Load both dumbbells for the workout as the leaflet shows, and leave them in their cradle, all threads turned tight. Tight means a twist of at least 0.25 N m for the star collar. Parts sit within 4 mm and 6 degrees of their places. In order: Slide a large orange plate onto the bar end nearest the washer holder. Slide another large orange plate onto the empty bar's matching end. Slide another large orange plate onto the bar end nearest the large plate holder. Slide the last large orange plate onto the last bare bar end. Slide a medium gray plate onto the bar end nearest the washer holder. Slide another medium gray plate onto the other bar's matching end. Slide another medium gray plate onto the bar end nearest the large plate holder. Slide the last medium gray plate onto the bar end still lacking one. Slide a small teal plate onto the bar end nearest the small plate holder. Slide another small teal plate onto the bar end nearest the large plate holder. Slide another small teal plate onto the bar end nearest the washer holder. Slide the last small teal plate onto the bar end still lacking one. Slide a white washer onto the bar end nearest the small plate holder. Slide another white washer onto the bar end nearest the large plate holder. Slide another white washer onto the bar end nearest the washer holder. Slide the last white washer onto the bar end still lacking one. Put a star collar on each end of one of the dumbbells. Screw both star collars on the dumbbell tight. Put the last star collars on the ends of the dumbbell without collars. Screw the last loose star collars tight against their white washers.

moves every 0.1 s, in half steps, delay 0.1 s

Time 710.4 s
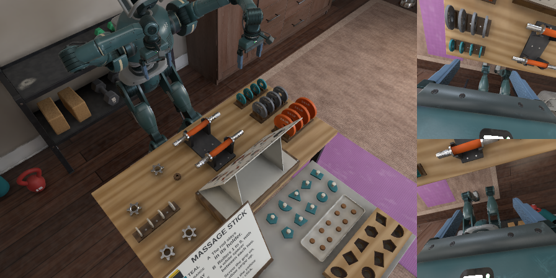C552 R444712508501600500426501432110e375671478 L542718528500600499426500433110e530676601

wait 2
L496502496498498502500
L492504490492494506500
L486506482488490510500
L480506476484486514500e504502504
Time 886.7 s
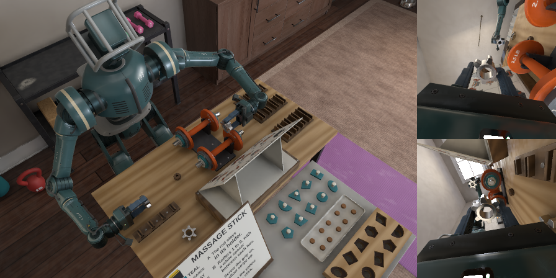C552 R437771387574500567494600506052e344770404 L515746459426500433506600494052e517738560

B499528500
B500531500
B500533500
B499535500
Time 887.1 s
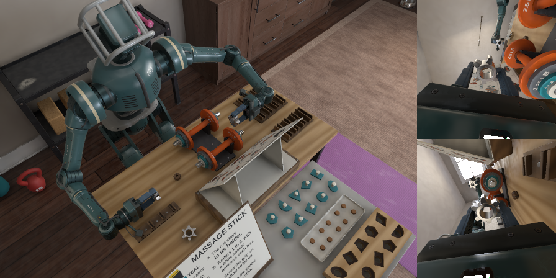C552 R445771394574501567494600506052e350770411 L523746467426500433506600494052e523738567

B499536500
B499537500
B499536500
B499536500
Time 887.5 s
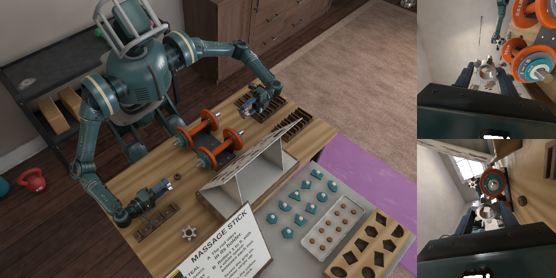C552 R456771405574501567494600506052e361770421 L535746478426500433506600494052e535738578

B500534500
B500531500
B499527500
B499523500
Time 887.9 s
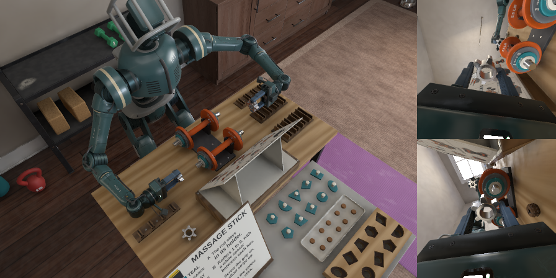C552 R467771415574501567494600506052e372770432 L545746488426500433506600494052e545738588

B500519500
B500515500
B500510500
hold
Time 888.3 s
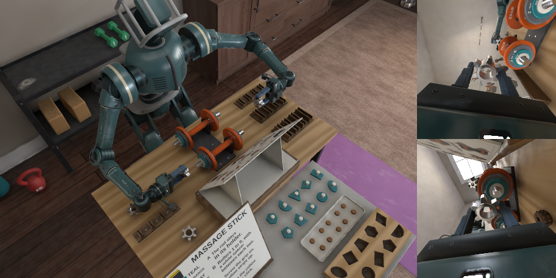C552 R472771421574501567494600506052e379770438 L551746494426500433506600494052e552738594

hold
hold
hold
hold
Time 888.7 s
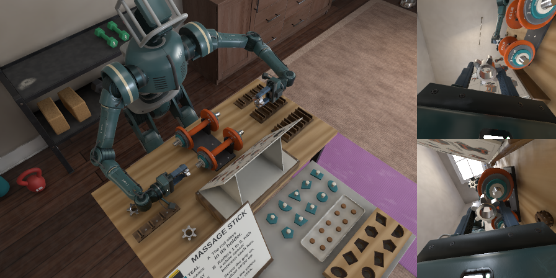C552 R472771421574501567494600506052e379770438 L551746493426500433506600494052e552738594

R512520512e516518514 L490522492
R522538522e534538532 L480550482
R528546526e546546542 L468578472
R524542524e546540542 L464592466
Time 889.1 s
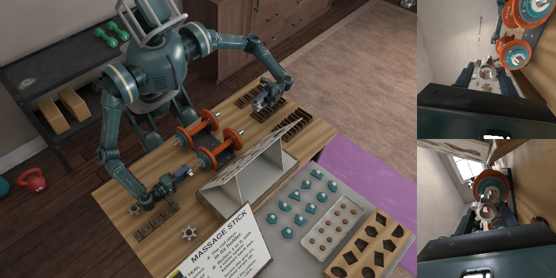C552 R476776424574500567494600506052e383774442 L548754491426500433506600494052e552741593

R514526514e530524528 L460602464
R504508504 L462602466
L470586476
L482560486
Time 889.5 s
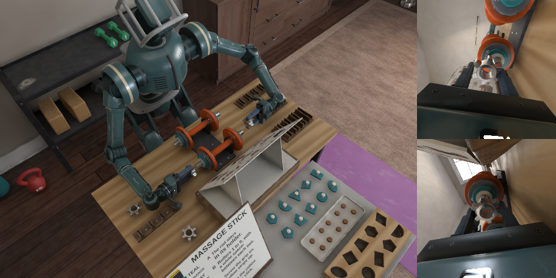C552 R478781426574501567494600506052e389780447 L540775483426499433505600494052e549752586

L492534494
hold
hold
hold
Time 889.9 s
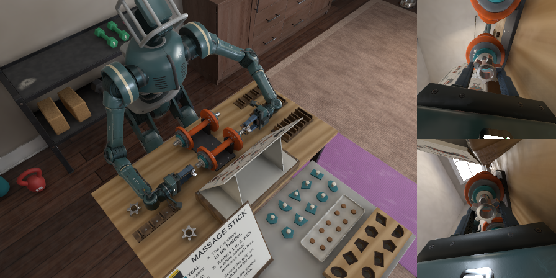C552 R478781426574501567494600506052e389780447 L538781482426500433506600494052e548756583

hold
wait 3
R510494504500502498500 L492496490
R520490510 L486492482498502500500
R520492514 L484494482
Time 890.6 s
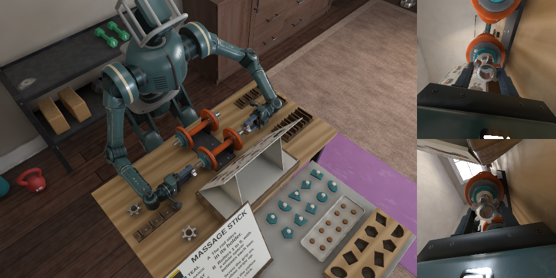C552 R479781426574500567494600506052e389780448 L538781481426500433506600494052e548756583

R516496512 L488498486
R512500510 L488500490
R508498508 L490498494
R508498506502502500500 L490498494
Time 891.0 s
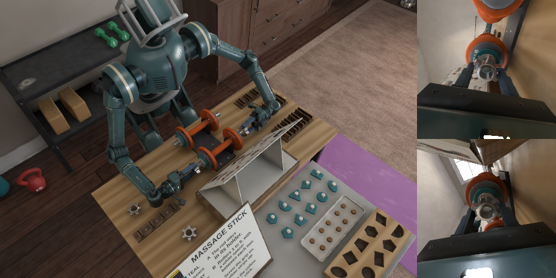C552 R482780429574500567495600506052e391780448 L536781478426500433506600493052e547757581

hold
hold
hold
hold
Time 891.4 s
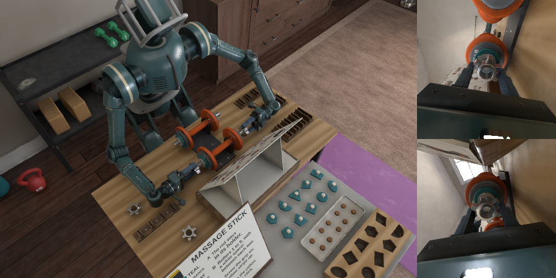C552 R482780429575500567494600507052e391780448 L536781478426500433506600493052e547757581

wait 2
R506498504534502530500 L494498494464500468500
R504496504568502562500 L498498494430500438500e472540492
R504496504584502574500 L498498494416500424500
R504496504584502576500 L498498494416500424500
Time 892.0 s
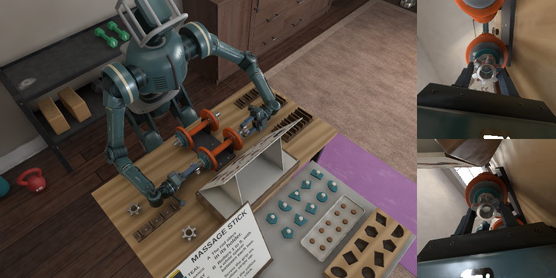C552 R482780429575500567467587537052e388779446 L536781478425500433533587463052e543763580

R504496502584502576500 L498498496416500424500
R504496502584502576500 L498498496414500424500
R504496502584502576500 L498498496414500424500
R504496502584504578500 L496498496414500424500
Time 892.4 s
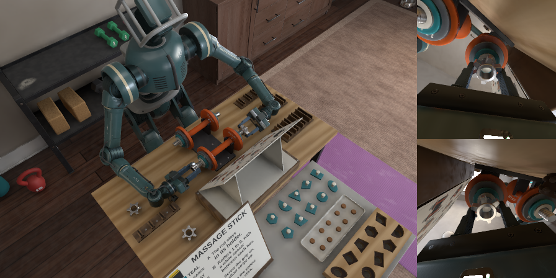C552 R482780429574499567435521573052e385775443 L535781478425500433565521427052e539768579

R504496502582504576500 L498498496416500426500
R506496502584502578500 L498498496414500424500
R506496502584502578500 L496498496414500424500
R504496502584502578500 L496498496414500424500
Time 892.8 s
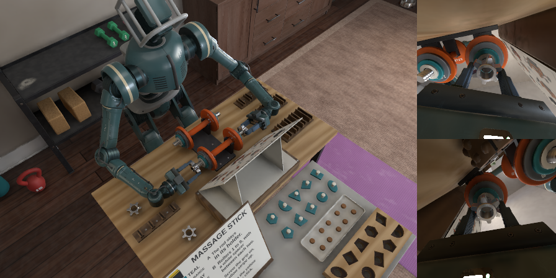C552 R482780429574499567445441560052e382771439 L535781478425500433554441440052e534773576

R504496502582502576500 L496498496416500424500
R504496502582502578500 L496498496414500422500
R504496502582502578500 L496498496414500424500
R504496500578502574500 L498498496420500428500e486512488
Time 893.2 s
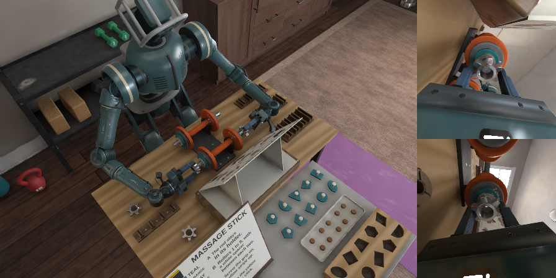C552 R483780429574498567491401507052e380767435 L535781478426500433507401492052e529777573

R500496496548502548500 L502498502450500454500
R494496492516500520500 L506498506480500482500
L508498506
hold
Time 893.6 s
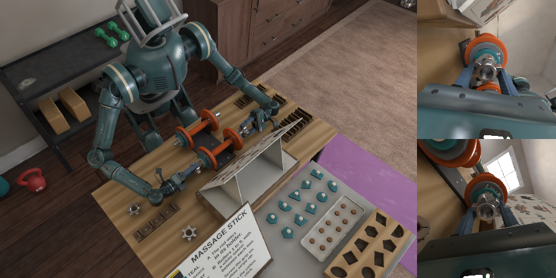C552 R483780429575498566518404477052e379765433 L535781478426500433481404522052e528778573

hold
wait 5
R494496492498500502516 L508498506500500500516
hold
R494498492
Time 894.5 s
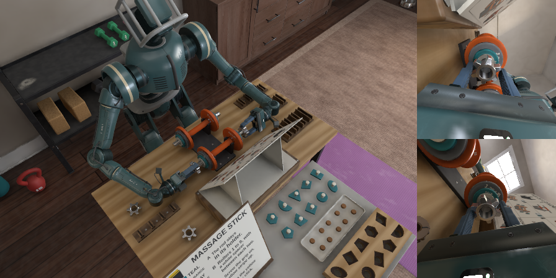C552 R482779429575498566518404477059e379765433 L536780478426500433480405522061e528778573

hold
R500502502488500492500 L500502500512500510500
R504502506456500462500 L496500496544500540500
R506502508426498432500 L494500492574500568500
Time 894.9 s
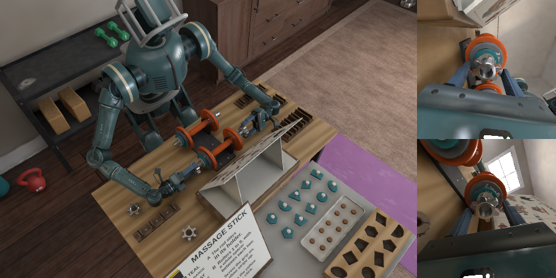C552 R482779429575500566507401492068e379766434 L536781478426500433493401508068e529777573

R504502506412498420500 L496500494586500578500
R502502502410500418500 L500500500590500582500
R500500500410500418500 L500500500590500582500
R500500500412498420500 L500500500588500580500e524476514
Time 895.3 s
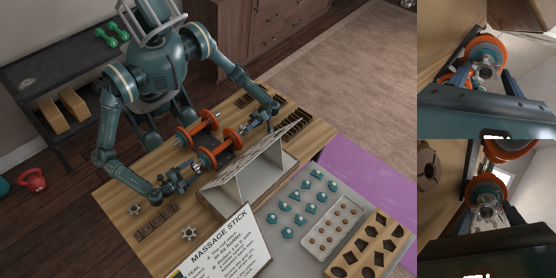C552 R483780429575499566458422546068e381770437 L535781478425500433541421454068e532775575

R500500500410498420500 L500500500588500582500
R500500502410500418500 L502500500590500582500
R500500502412500420500 L500500500590500580500
R500500500410498418500e520524524 L500498500590500582500
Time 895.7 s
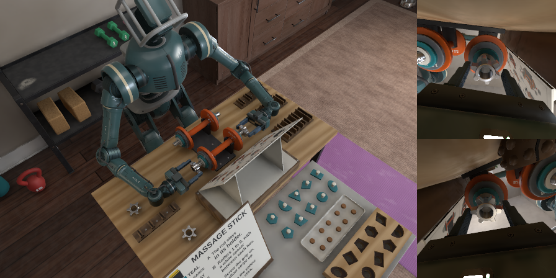C552 R483780429575500566434511575068e384776443 L536781477425500433566510426068e538769578

R500500500410498420500 L498500502590500582500
R502500500412498420500 L500500500588500580500e524472508
R502498500412498420500 L500500500588500580500
R500500500422498428500 L502500500578500570500
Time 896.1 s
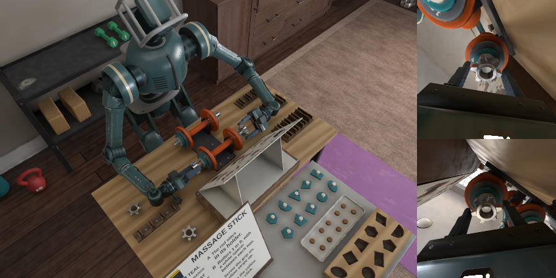C552 R483780429575500566464584540068e389780447 L535781477425499433536584459068e543764579

R500500500454500458500 L500500500546500540500
R500500500486500486460 L500500500516500514460
R500500500498500500460 L500500500502500502460
R500500500500500502460 L500500500498500500460
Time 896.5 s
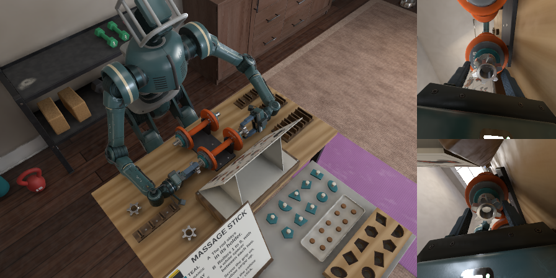C552 R483780429575500566481596522057e390780448 L535781477425500433519596478060e544762579

R500500500500500500460 L500500500498500498460
R500498500502500500490 L500500500500500500490
R500498500500500500490 L500502500500500500490
R500498500512500510490 L500502500490500490490
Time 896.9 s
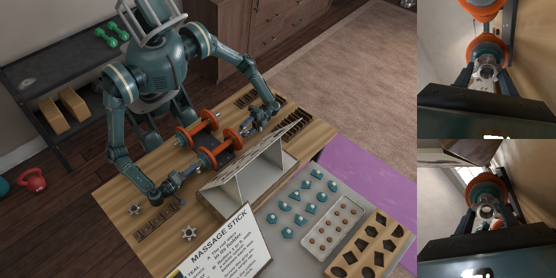C552 R483780429575500566481596522052e390780448 L535780478425500434519596478054e544762579

R500498500544500540500 L500502500456500460500
R500498500574500566500 L500502498426500432500
R500498500586502578500 L500502498412500420500
R500498500588502580500 L500502498410498420500
